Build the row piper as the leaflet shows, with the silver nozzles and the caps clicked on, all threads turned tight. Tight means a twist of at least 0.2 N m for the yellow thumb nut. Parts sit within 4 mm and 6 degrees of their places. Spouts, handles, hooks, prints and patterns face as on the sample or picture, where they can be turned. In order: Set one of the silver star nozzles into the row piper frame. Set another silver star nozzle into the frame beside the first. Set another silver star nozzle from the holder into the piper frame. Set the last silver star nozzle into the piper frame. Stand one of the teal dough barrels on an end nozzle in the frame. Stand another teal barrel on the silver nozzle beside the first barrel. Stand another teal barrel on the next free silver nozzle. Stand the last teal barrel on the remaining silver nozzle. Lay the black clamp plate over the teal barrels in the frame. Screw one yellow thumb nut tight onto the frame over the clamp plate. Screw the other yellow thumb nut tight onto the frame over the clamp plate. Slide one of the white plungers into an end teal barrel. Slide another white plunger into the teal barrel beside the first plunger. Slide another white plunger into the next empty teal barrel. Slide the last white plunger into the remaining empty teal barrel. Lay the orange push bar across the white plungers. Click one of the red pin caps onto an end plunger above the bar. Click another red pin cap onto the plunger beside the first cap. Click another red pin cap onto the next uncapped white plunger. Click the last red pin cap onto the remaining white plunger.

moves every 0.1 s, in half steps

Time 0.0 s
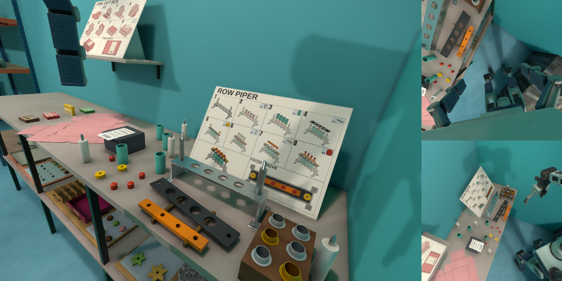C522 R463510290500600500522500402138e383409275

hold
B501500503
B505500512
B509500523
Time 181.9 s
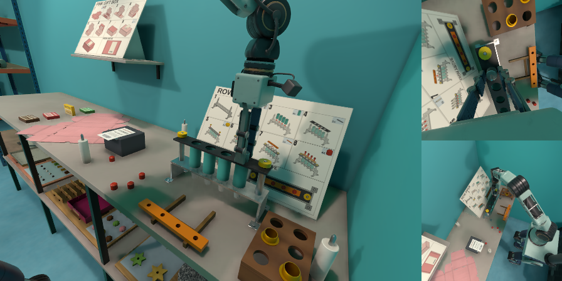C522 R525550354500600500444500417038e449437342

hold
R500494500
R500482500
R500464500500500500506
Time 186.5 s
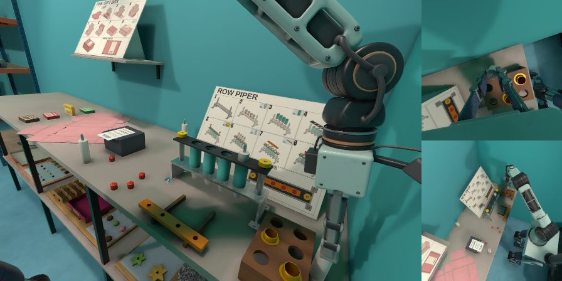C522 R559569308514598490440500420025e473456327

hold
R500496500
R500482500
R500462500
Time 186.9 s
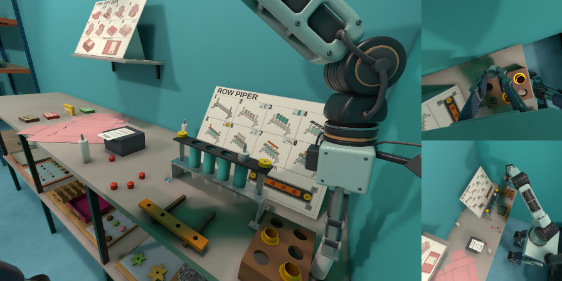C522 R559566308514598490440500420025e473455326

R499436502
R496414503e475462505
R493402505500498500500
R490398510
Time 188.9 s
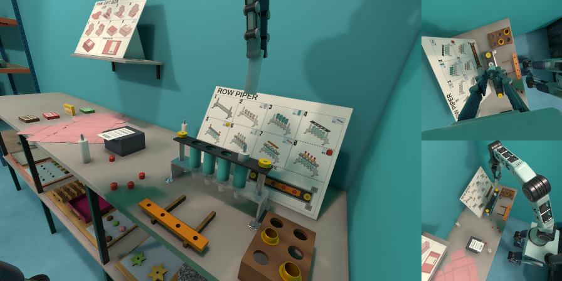C522 R521493353515598490443500418025e428419332

R461572547502498501500
R471590537e486508522
R482598524500498500500
R490600515
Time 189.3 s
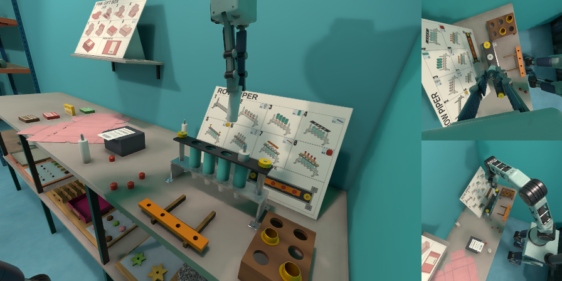C522 R515513360514598490444500417025e425420337

R493592508
R496576503
R499554502
R499536502
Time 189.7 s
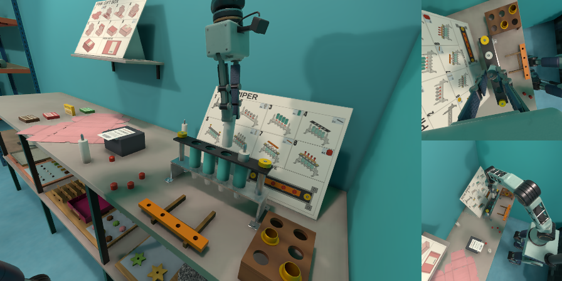C522 R515528361514598490444500417025e428424341

R500522500
R500514500500498500500
hold
hold
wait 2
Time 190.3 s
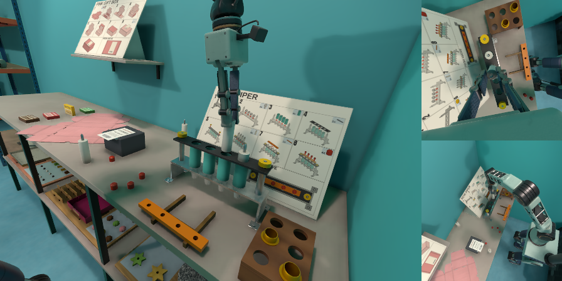C522 R515530361514598490445500417025e429425342

R500500500
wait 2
R500510500
R500520500
R500524500
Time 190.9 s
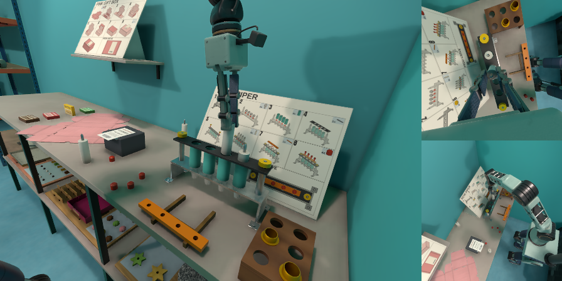C522 R515533361514598490445500417025e429425343

R500526500
R500540500
R500554500
R500560500
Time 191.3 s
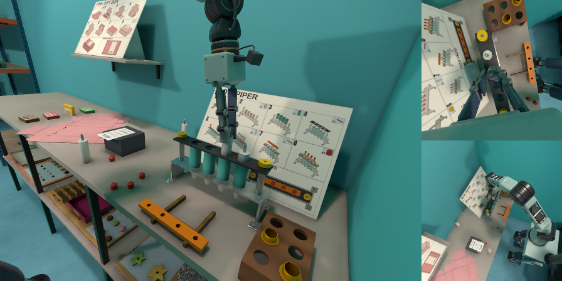C522 R515542361514598490444500417025e432428345

R500556500
R500542500
R500526500
R500516500
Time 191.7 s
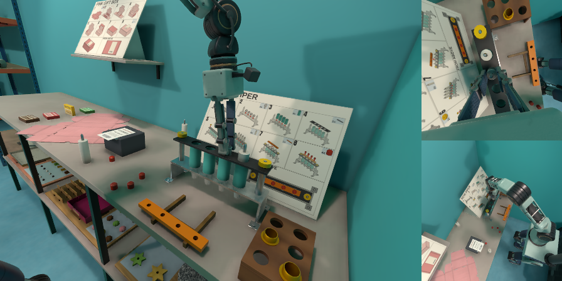C522 R515549361515598490445500417025e434431348

hold
R500518500
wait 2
R498510499
R498504499500500500512
hold
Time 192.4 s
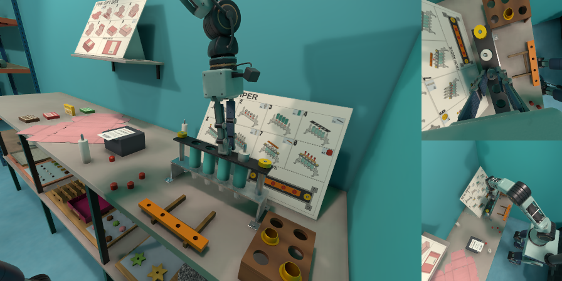C522 R514549361515598490445500417028e434431347

R502500501
hold
R500494500
R497480501
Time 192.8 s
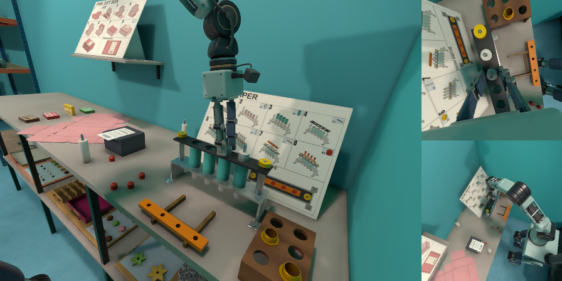C522 R515549361515598490445500417038e434431347

R494462503500500500506
R493450505
R492450507
R490460519500494500500
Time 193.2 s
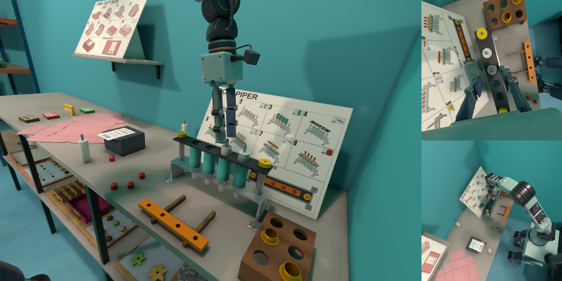C522 R513539362515598490445500417044e430427345

R484472534499488502500
R475492559499482502500
R467508582500476500500
R459514596500472500500
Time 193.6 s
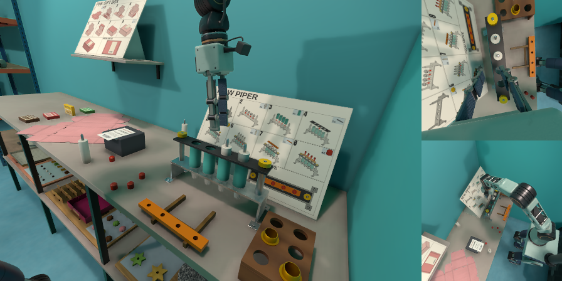C522 R508537374516598492456500410044e426426346

R457516597500472500500
R457518600500472500500
R457518600500472500500
R458516598503472499500
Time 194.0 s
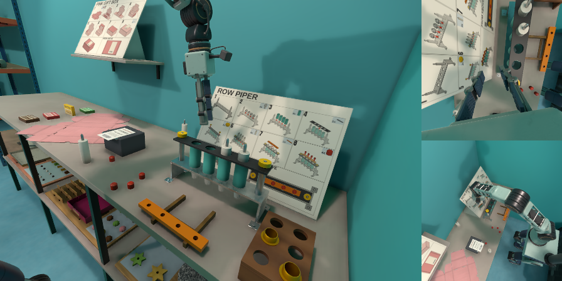C522 R500540393517598495474499403044e423431354

R458516598503472499500
R458516598502472501500
R458518598500472500500
R457518600500470500500
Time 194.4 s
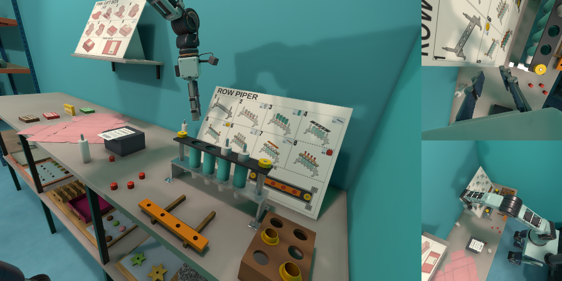C522 R489544418517598499498499400044e422437361

R458516598502472501500
R457516600502472501500
R457516597501472498500
R457516597501470498500
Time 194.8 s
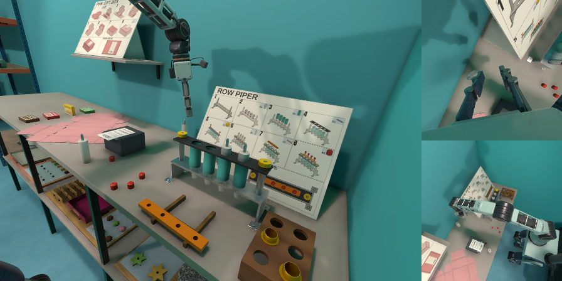C522 R480548440517598503519499402044e421447370

R462516591502474501500
R469516574502478501500
R477516556503484499500
R486514534503490499500
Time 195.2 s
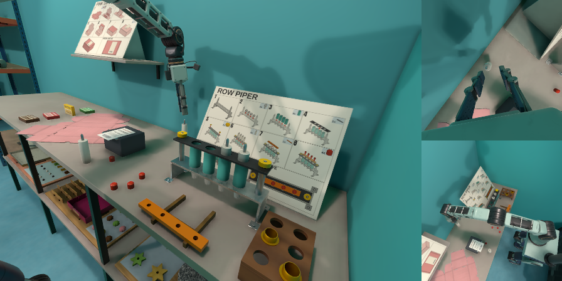C522 R473551456516598506535499406044e422459377

R493512517502494501500
R499510506502496501500
R499504502
R500502500
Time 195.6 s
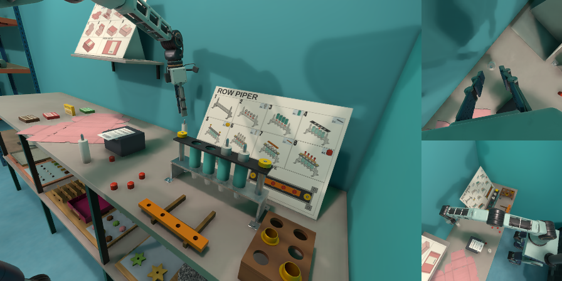C522 R472553458516598507538500408044e422461378

hold
hold
hold
hold
R504516502
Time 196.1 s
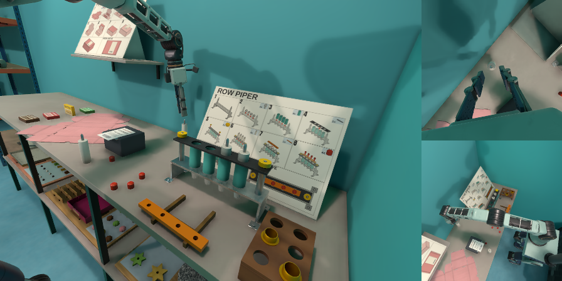C522 R472554458516598507539501408044e422461378

R507532504
R509544505
R507546504
R508544502
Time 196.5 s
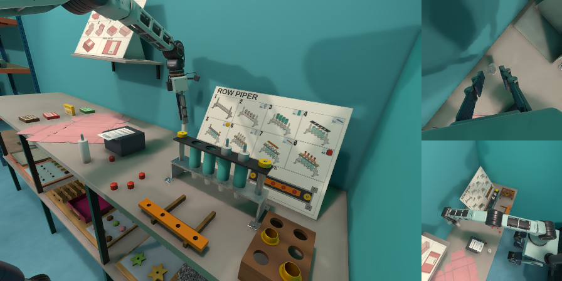C522 R474563459516599507538500408044e424467379

R507538504
R504526502
R502516501
R500510500
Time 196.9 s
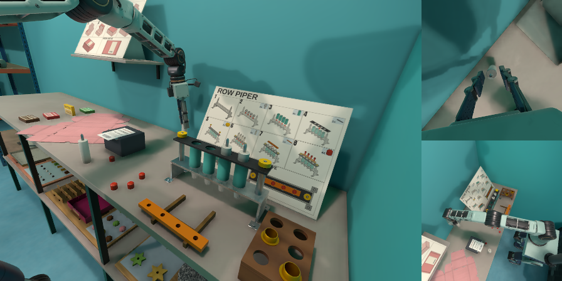C522 R475568459516598507538500408044e425471380

R502506501
hold
R500500500
R500500500500500500471
hold
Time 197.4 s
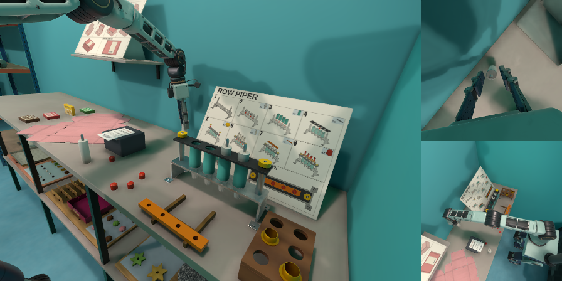C522 R475569460516598507538500408043e425471381

hold
hold
hold
hold
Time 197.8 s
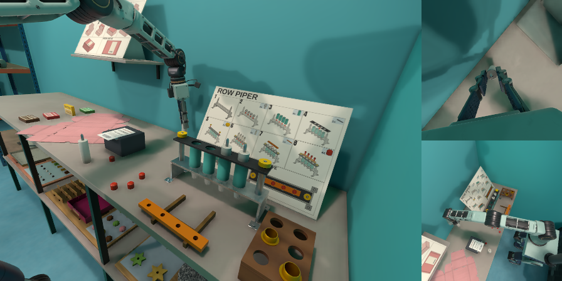C522 R475569460516598507538500408026e425472381

hold
hold
R500496500
R499482497500504500500
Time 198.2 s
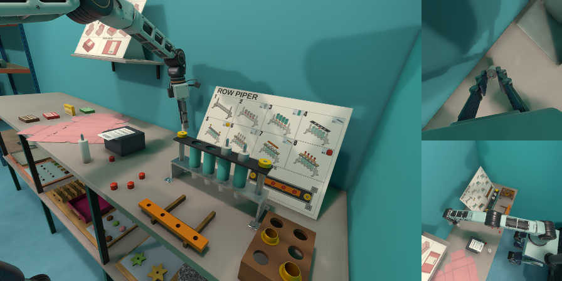C522 R475569460516598507538500408025e425471381

R501462494500508500500
R505438482500514500500
R512422465498520499500
R519422444498524499500
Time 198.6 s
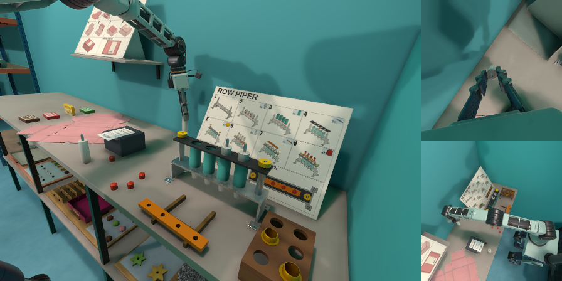C522 R476559457517598506531501405025e423462378

R523430428499526502500
R527444417499526502500
R530454411497526501500
R530462407497528501500
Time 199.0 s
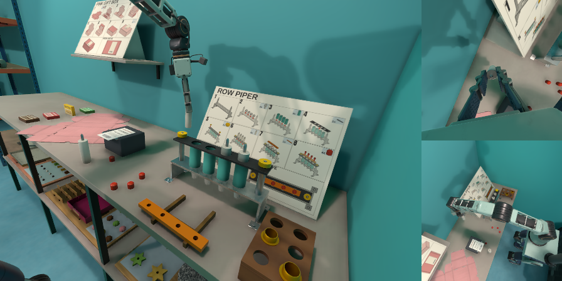C522 R482543438517598502510501400025e421446369

R532466403498528499500
R532468403500526500500e490450460
R531470405499526502500
R531470405497526501500
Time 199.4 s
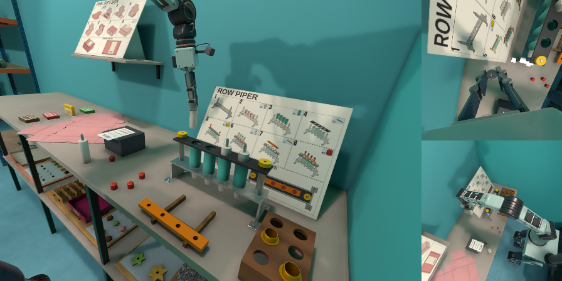C522 R488536417517598499489501401025e419434359

R533470402497526501500
R532470403498526499500
R531472405498526499500
R532472403499526502500
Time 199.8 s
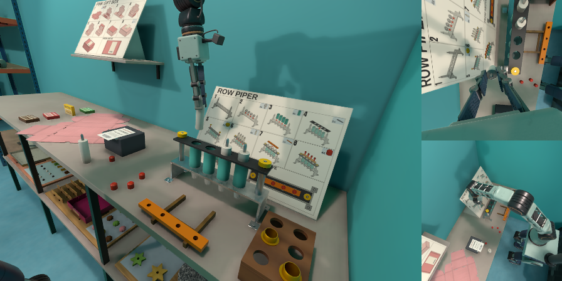C522 R495530396517598495470501405025e419426350

R532472403499526502500
R532480406498526499500
R531490410498524499500
R523506428500520500500
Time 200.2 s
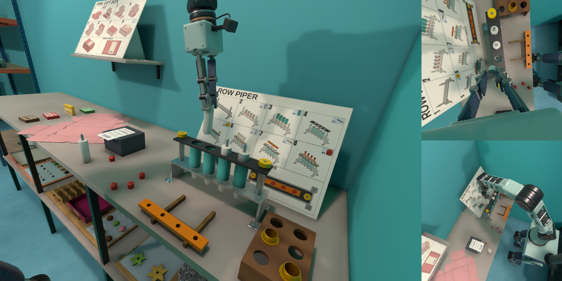C522 R502525375516598492452500412025e420421342

R515520451500514500500
R509524475497510501500
R505518491
R501510498500502500500
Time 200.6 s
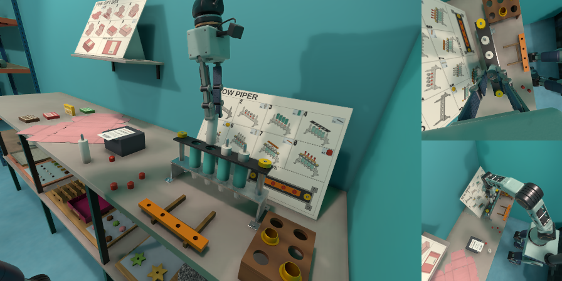C522 R504529368514599490445500416025e422422342

R500506500501502498500
hold
hold
hold
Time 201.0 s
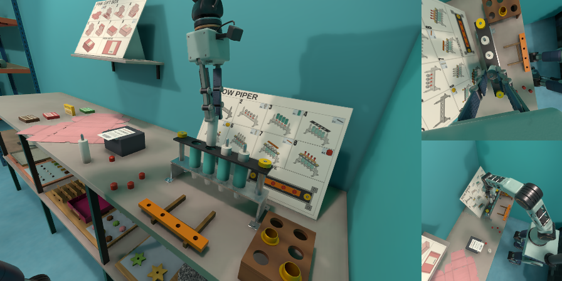C522 R504530368515598490444500417025e422422342

hold
hold
R498510499
R499518497
R501520498
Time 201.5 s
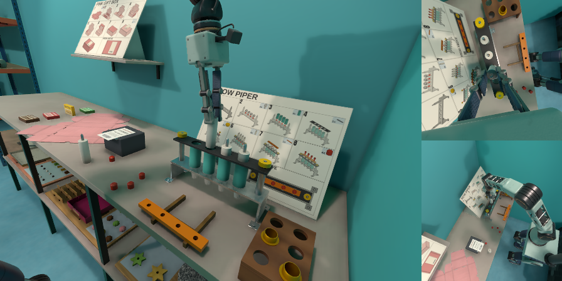C522 R504532368515598490444500417025e422422343

R500520500
R500528500
R500536500
R500548500
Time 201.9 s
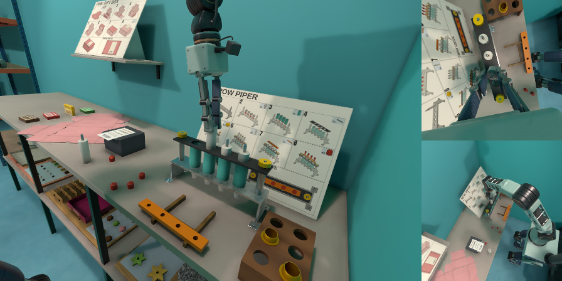C522 R504538368515598490444500417025e424424345

R500554500
R500550500
R500542500
R500528500
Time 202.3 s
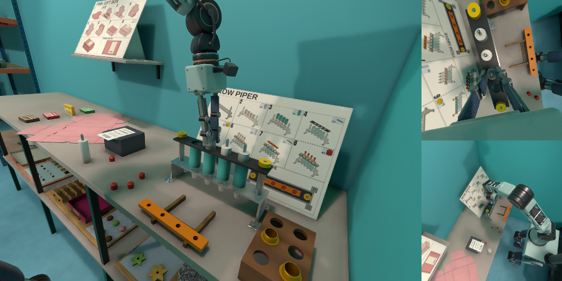C522 R504548368515598490444500417025e427428348

R500518500
R500518500
hold
hold
R500510500
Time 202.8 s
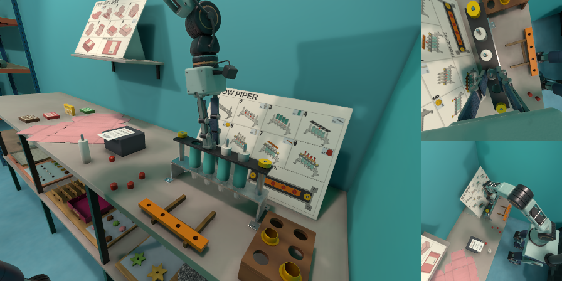C522 R504549368515598490444500417025e428428349

R500504500499500502512
R500502500
hold
hold
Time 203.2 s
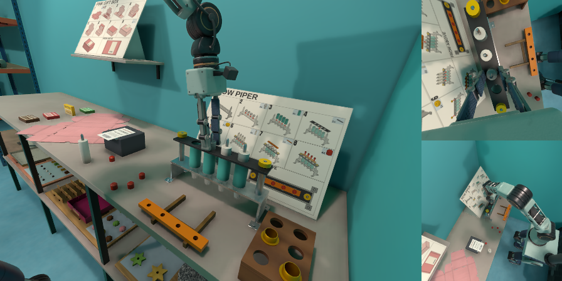C522 R504549368514598490444499417038e428429349

R499494502
R496482503
R494466503
R494452503
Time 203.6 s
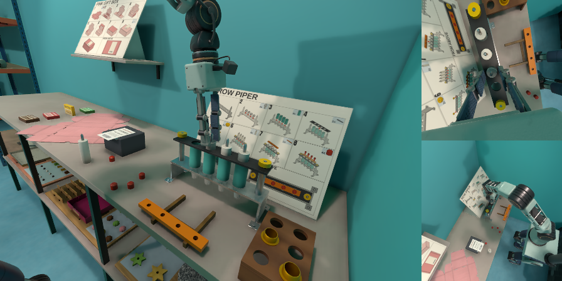C522 R504545368514598490444500417038e426427347

R493448505500500500506
R483460507
R470472509502500501500
R446490512503500504500
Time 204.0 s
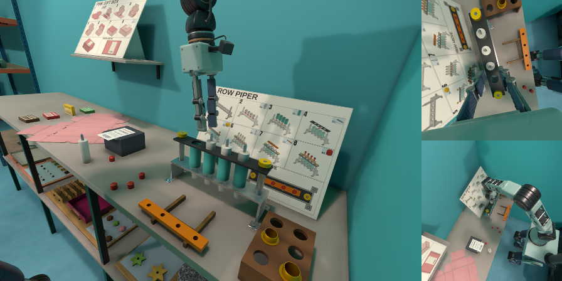C522 R500536370514599491444500417038e421422343

R423502517
R408512523503500504500
R400516525502500505500
R401516524502500505500
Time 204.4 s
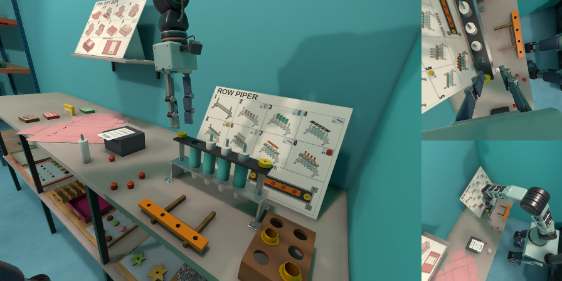C522 R481538374512599492445500417044e412418339

R401516524502500505500
R398516525502500505500
R401516524503500504500
R401516524504500505500
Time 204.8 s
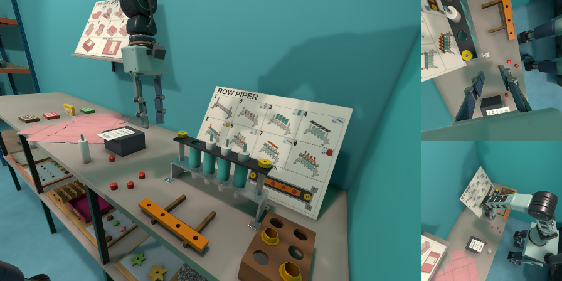C522 R459541379509599494445500417044e404415336

R400518525503500506500
R400516525503500506500
R401516524502500505500
R399516523502500505500
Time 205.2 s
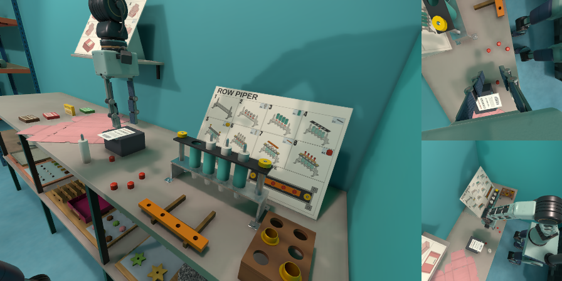C522 R437545385506600496445500417044e398414334

R401516524503500506500
R400516525
R403514525503500504500
R404514523503500506500
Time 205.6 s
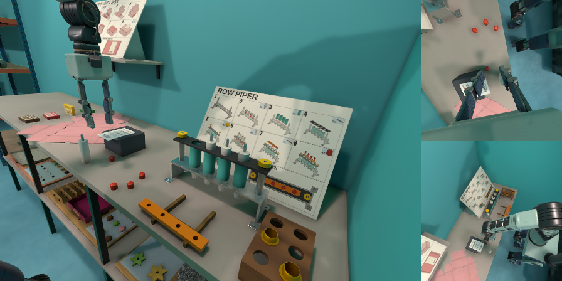C522 R415548390504600498445500417044e392415334

R409516521e468506508
R430516517503500504500e471508512
R449514514
R471512507501500503500
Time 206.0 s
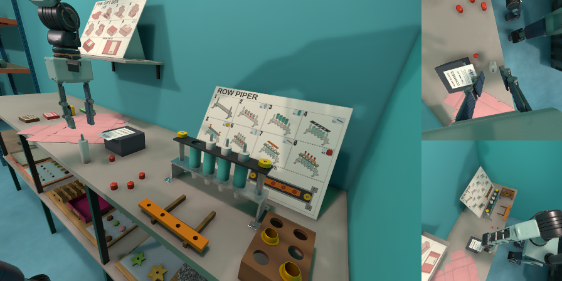C522 R400551394501600499444500417044e385416337

R486512504501500503500
R496508503
R500506500
hold
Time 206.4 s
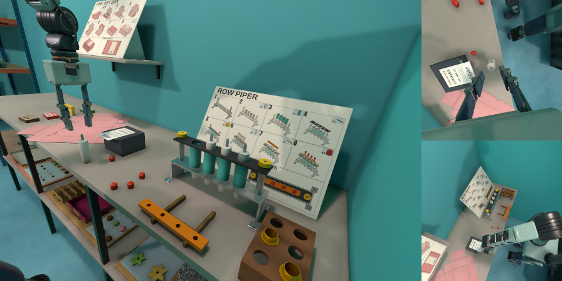C522 R397554395500600500444500417044e385417338

hold
hold
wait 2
R503516499
R503532499
